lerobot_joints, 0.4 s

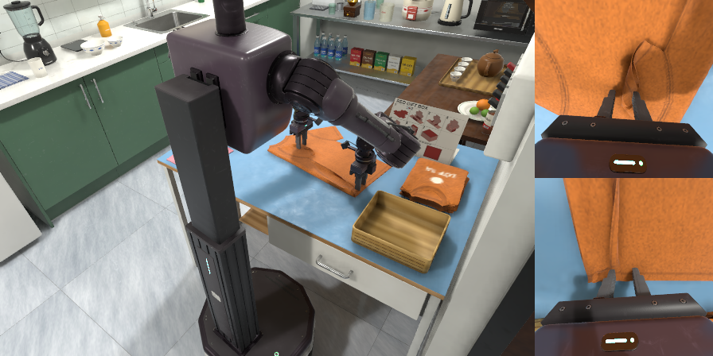R joints 39 35 -66 75 -68 -35 24, 451 -196 819, 0 0 -100, 100 0 0, 30. L joints 61 19 -94 51 -62 -13 29, 534 156 820, 0 0 -100, -100 0 0, 30. Torso joints 880. Base. Camera -542 -674 1739, 55 54 -63, 67 -74 -6
{"right_j1.pos": 39.4, "right_j2.pos": 35.2, "right_j3.pos": -65.6, "right_j4.pos": 75.1, "right_j5.pos": -68.1, "right_j6.pos": -35.0, "right_j7.pos": 23.9, "right_grip.pos": 27, "left_j1.pos": 60.9, "left_j2.pos": 19.0, "left_j3.pos": -93.7, "left_j4.pos": 50.7, "left_j5.pos": -61.7, "left_j6.pos": -12.6, "left_j7.pos": 29.2, "left_grip.pos": 28, "t1.pos": 880.2, "forward.pos": 0.0, "left.pos": 0.0, "turn_left.pos": 0.0}

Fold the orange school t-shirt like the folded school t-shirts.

{"right_j1.pos": 42.2, "right_j2.pos": 35.9, "right_j3.pos": -63.3, "right_j4.pos": 78.1, "right_j5.pos": -74.8, "right_j6.pos": -34.9, "right_j7.pos": 28.2, "right_grip.pos": 27, "left_j1.pos": 64.2, "left_j2.pos": 20.5, "left_j3.pos": -91.8, "left_j4.pos": 53.9, "left_j5.pos": -66.2, "left_j6.pos": -13.0, "left_j7.pos": 30.9, "left_grip.pos": 28, "t1.pos": 880.2, "forward.pos": -0.1, "left.pos": 0.1, "turn_left.pos": 0.0}
